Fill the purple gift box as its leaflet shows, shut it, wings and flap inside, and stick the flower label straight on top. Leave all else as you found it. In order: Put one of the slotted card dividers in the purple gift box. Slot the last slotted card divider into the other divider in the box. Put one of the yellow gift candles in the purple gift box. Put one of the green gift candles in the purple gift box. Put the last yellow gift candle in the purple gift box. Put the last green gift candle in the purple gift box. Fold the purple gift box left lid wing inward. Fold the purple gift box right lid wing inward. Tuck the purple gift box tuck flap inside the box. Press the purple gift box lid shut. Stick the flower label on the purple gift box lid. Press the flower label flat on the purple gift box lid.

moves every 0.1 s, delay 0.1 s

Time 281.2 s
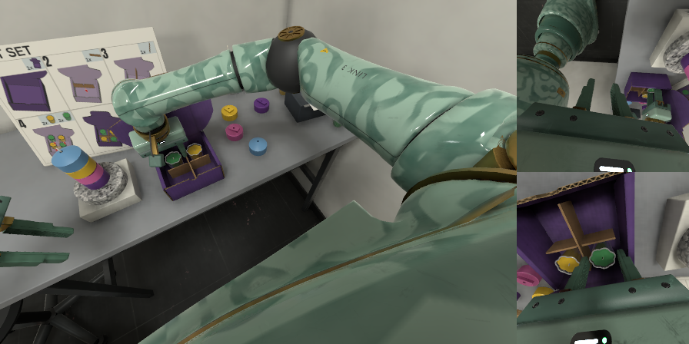C557 R441620333494599511413500451045e514547332 L421589270549586514473500596030e373553194

R500499499500500500500
R500497499
R500492500
R500484500
R503474500
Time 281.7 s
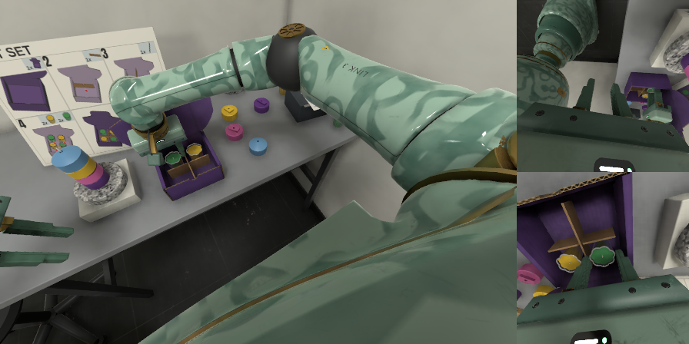C557 R441615333494599511413500451045e514545333 L421589270549586514473500596030e373553194

R509462500500501500500
R521463503
R537475505501502500500
R548486507501503500500
R552490508500503500500
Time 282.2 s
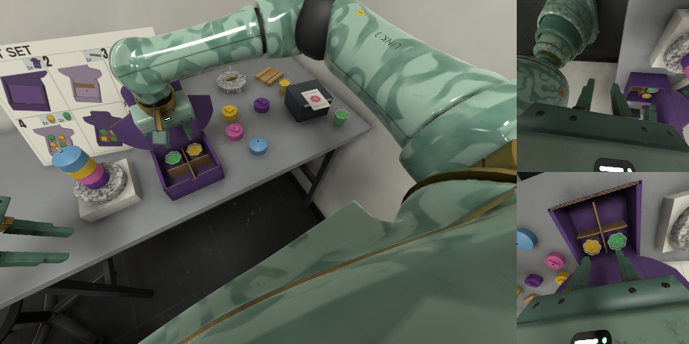C557 R455601335493599513412500453045e529534339 L421589270549586514473500596030e373553194

R552491510500503500500
R551492513501503500500
R547495520501503499500
R541498531501503499500
R535502539501503500500
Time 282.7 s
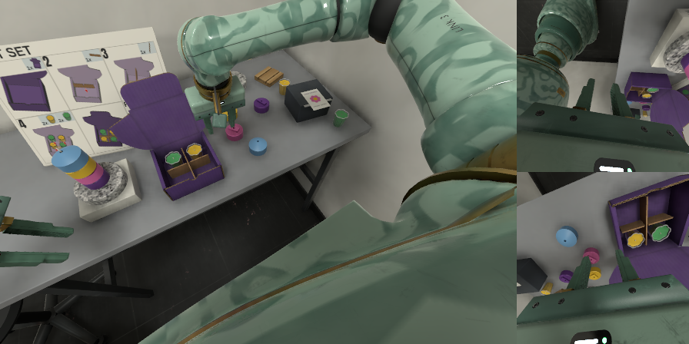C557 R482598348493599515409500458045e555532342 L421589270549586514473500596030e373553194

R531504544501503500500
R529505546501504500500
R528505545501504500500
R528505544502503500500
R527504544502503500500
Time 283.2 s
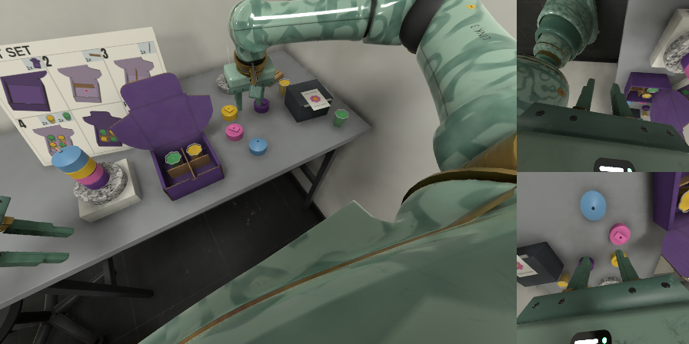C557 R496601370493598517407500463045e568536341 L421589270549586514473500596030e373553194

R527504544502503500500
R527504545502503500500
R528505545502504501500
R528505545502504501500
R527504544502503500500
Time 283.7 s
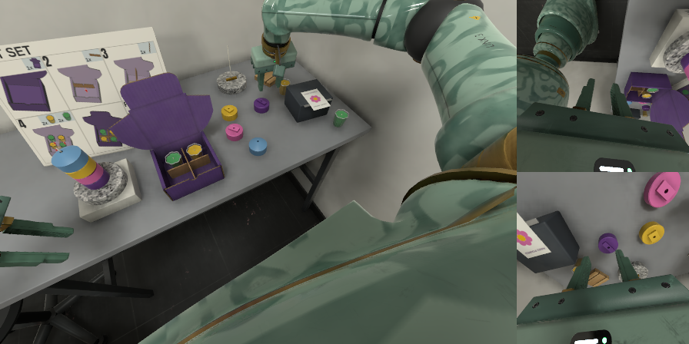C557 R510604395493598520405500470045e570539340 L421589270549586514473500596030e373553194

R526504543502503500500
R526504544502503500500
R526504545502503500500
R520503534502503501500
R509501515
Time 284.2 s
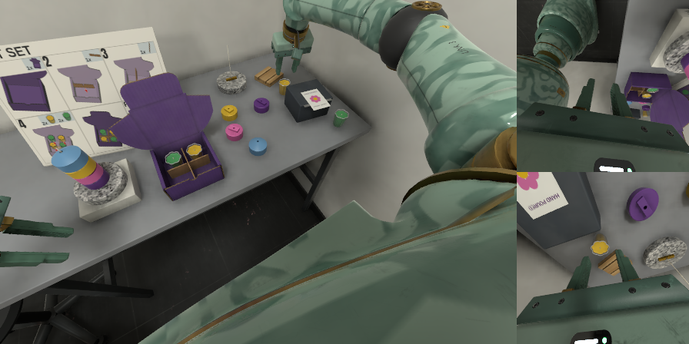C557 R524606418493597522403499475045e560543341 L421589270549586514473500596030e373553194

hold
R499499500
hold
hold
hold
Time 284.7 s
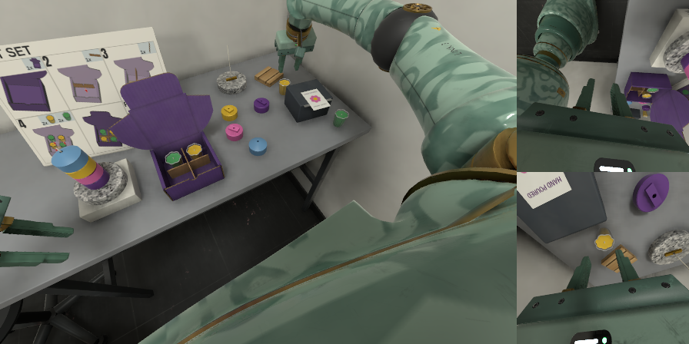C557 R524606419494597523403500475045e559543342 L421589270549586514473500596030e373553194

hold
R496517503500500500518
R493533507
R494534506
R498525502
R500513499
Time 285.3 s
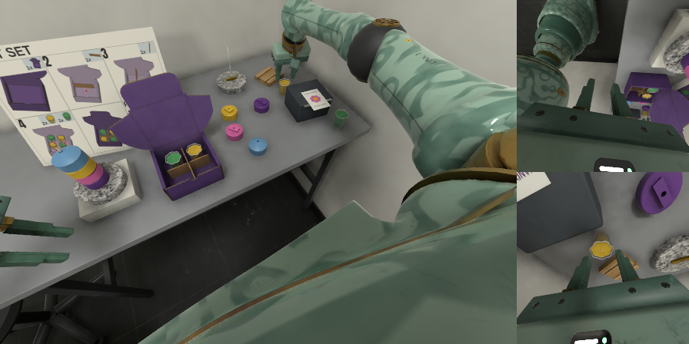C557 R522618421494597523403499475045e547550341 L421589270549586514473500596030e373553194

hold
hold
hold
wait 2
R500500500500500500471
R500500500
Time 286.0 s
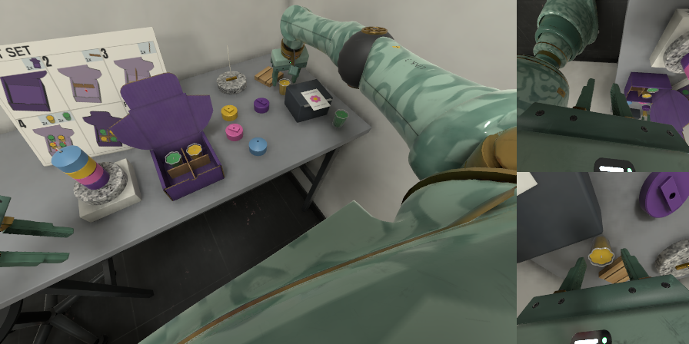C557 R522620421494597524403500475063e546551341 L421589270549586514473500596030e372553194

hold
hold
hold
hold
hold
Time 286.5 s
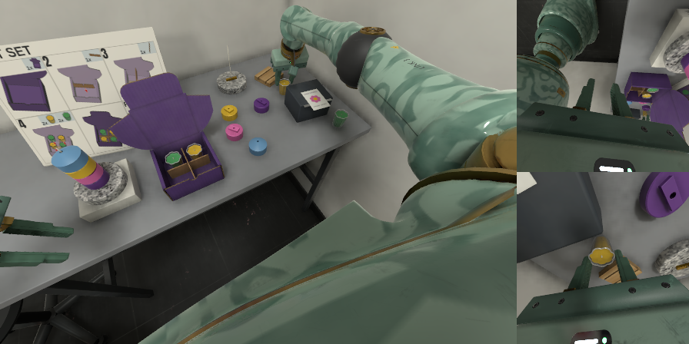C557 R522620421494597524403500475040e546551341 L421589270549586514473500596030e373553194

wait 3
R502487499
R505466497
R510452493e539472503
R513448489
R514449486
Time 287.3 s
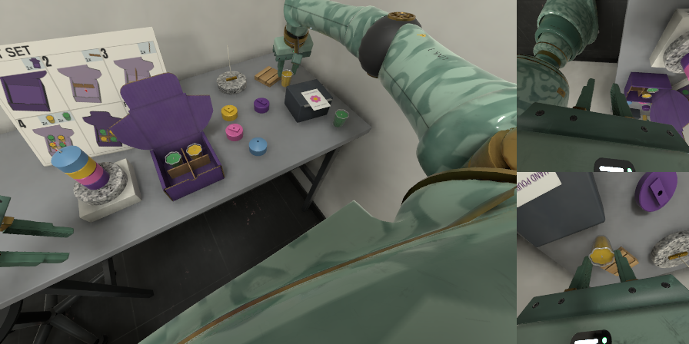C557 R525606419494597524403500475040e561541341 L421589270549586514473500596030e372553194

R512450484
R503458477499499500500
R489472467500498500500
R476485460500497500500
R470494457499497500500
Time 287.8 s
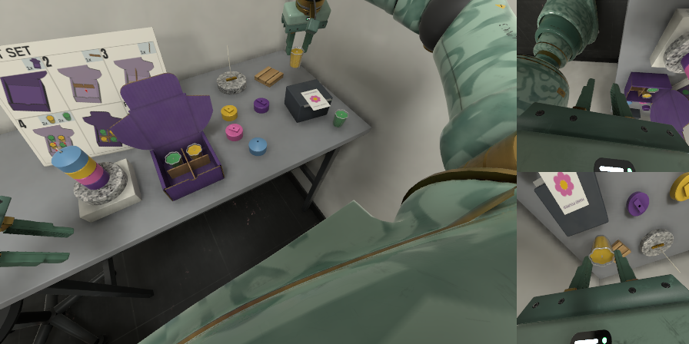C557 R525585406493597525404500473040e576533338 L421589270549586514473500596030e372553194

R467498457499497500500e503493499
R467500457499496500500
R467499457499496501500
R467499457500497501500
R466500456500497500500
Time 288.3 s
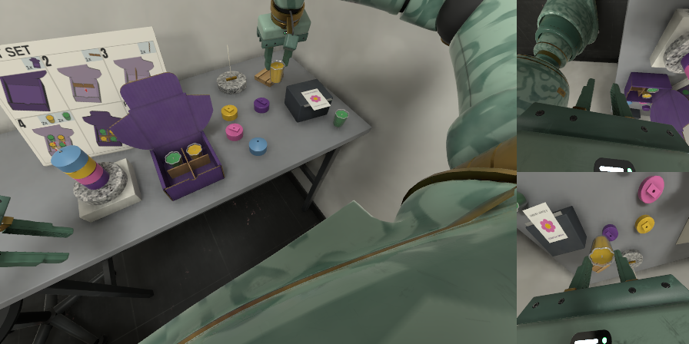C557 R506584380492597524406500467040e576530338 L421588270549586514473500596030e372553194

R467500457499497500500
R467499457499496500500
R466499457500496500500
R467499457500497501500
R467500456500497501500
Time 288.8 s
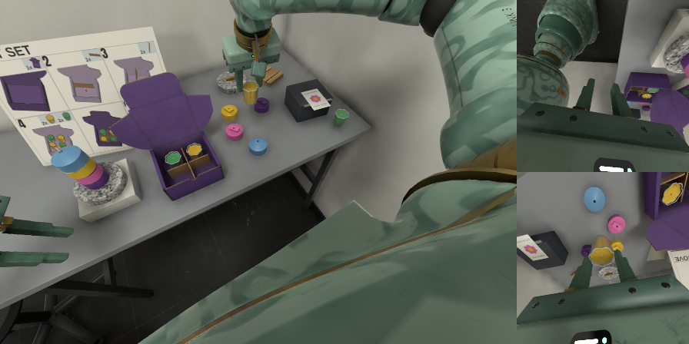C557 R488584357491597523408500461040e566527341 L421588270549586514473500596030e373553194

R467501457500496500500
R465503459499496500500
R463508462499497501500
R462513466500497501500
R460517470500497500500
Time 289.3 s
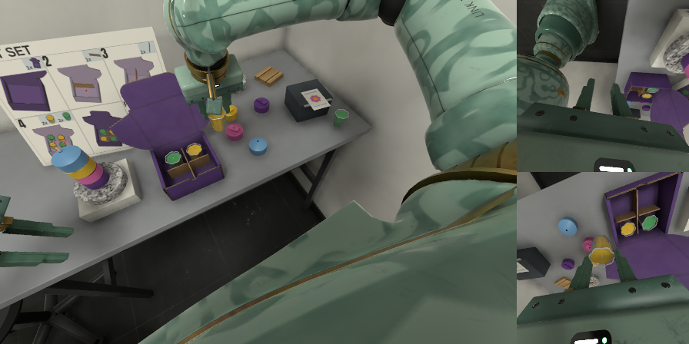C557 R471587337489597522410500456040e545525342 L421588270549586514473500596030e373553194

R459520472500497500500
R459522472500497501500
R460521473500497501500
R469516479500497501500
R485507490
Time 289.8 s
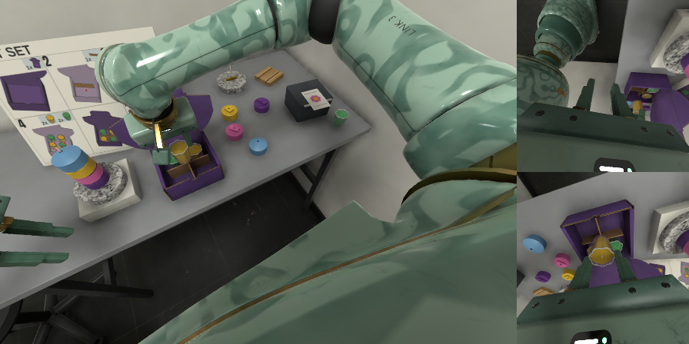C557 R450598322489597521413501451040e521531336 L421588270549586514473500596030e373553194

hold
hold
hold
hold
R495500512
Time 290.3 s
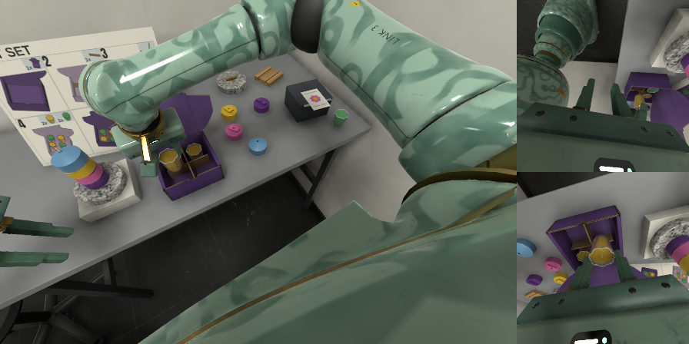C557 R448599320488597521413500450040e520532336 L421588270549586514473500596030e373553194

R491500522
R493500516
hold
hold
hold
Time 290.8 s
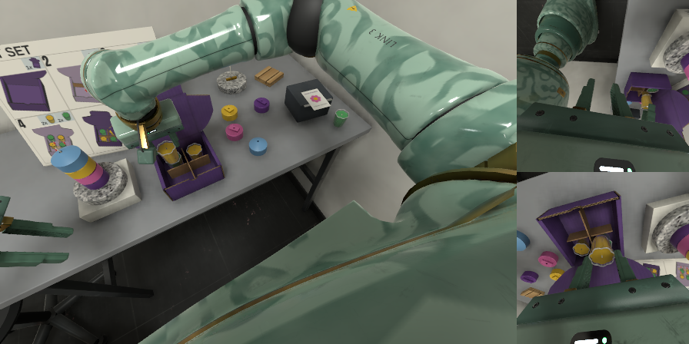C557 R445599326488597521413500450040e520533336 L421588270549586514473500596030e373553194

hold
hold
R503511494500501500500
R505523489
R503528491
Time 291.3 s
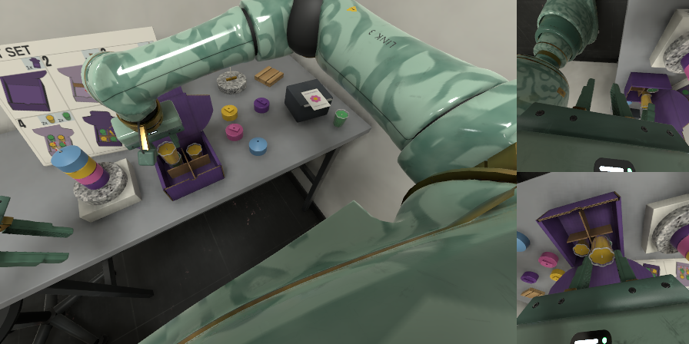C557 R446604324488597521413500451040e519536336 L421588270549586514473500596030e373553194

R501527497
R500525499
R500523500
R501517500
R501511500
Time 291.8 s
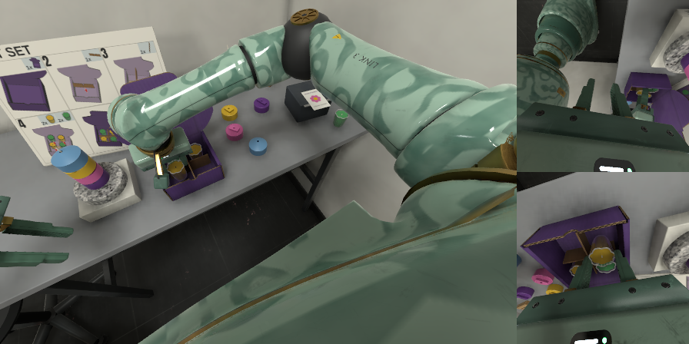C557 R446617323488597521413500451040e518544335 L421588270549586514473500596030e373553194

R500505500
hold
hold
R502500497
R503500494
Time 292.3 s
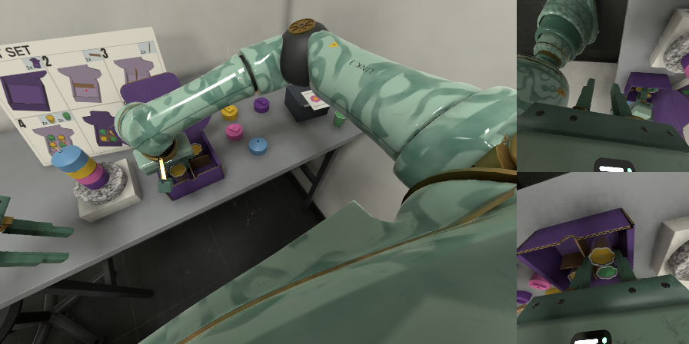C557 R446619323488597521413500451040e518545335 L421588270549586514473500596030e373553194

R504501494
R503501495
hold
hold
hold
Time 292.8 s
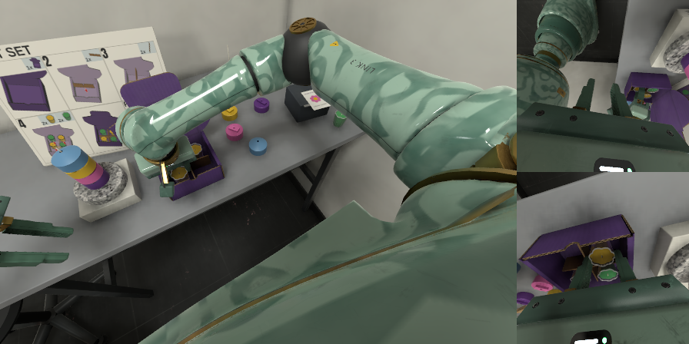C557 R447619321488597521413500451040e519545335 L421588270549586514473500596030e373553194

R500499500500500500500
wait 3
R500500499500500500510
R500500500500500500505
R501499500
hold
hold
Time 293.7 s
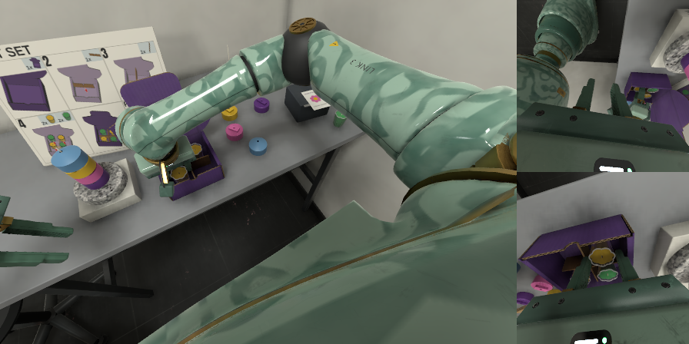C557 R447619321488597521413500451045e519545335 L421588270549586514473500596030e373553194

R500499499
R500495499
R501487499
R503477500
R508465503500499500500
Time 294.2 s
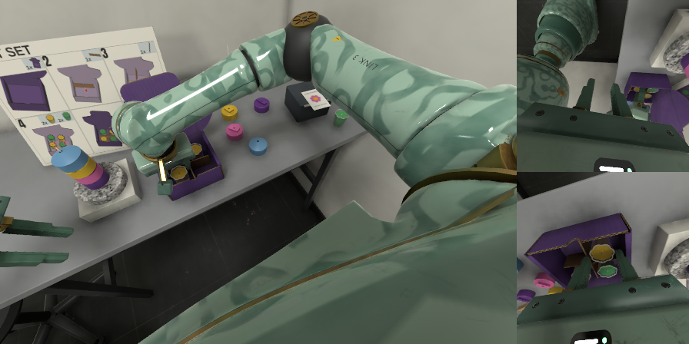C557 R448613321488597521413500451045e519541335 L421588270549586514473500596030e373553194

R519465508500497499500
R534481515499496498500
R545495521498495498500
R550501523499494499500
R551502523499494498500
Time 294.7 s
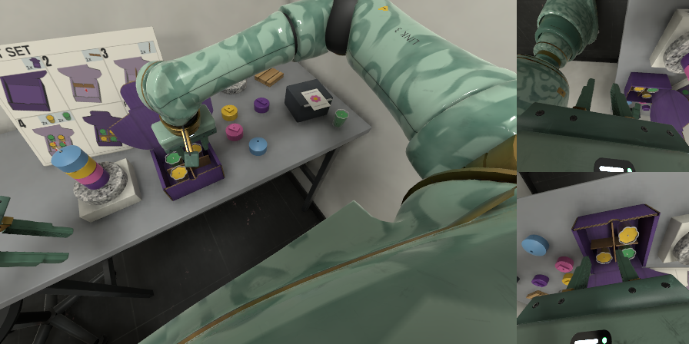C557 R466604330487597519417500444045e540535342 L421588270549586514473500596030e373553194

R551502523499494498500
R550502523498494498500
R550502523498494498500
R550502523499494498500
R550502522499494498500
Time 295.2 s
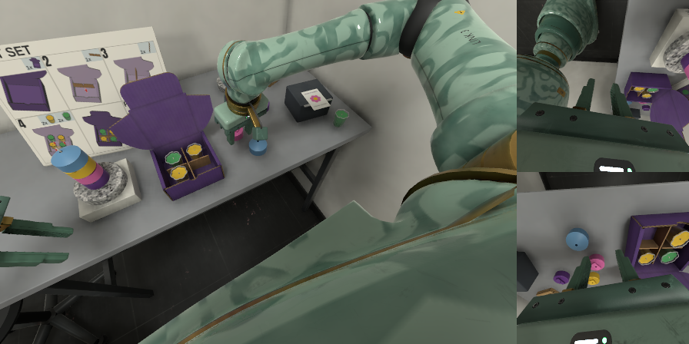C557 R495605344487598515425500434045e571537340 L421588270549586514473500596030e373553194

R550502522499494498500
R550501522499495498500
R550501522499495498500
R549501522499494498500
R549501522499494498500
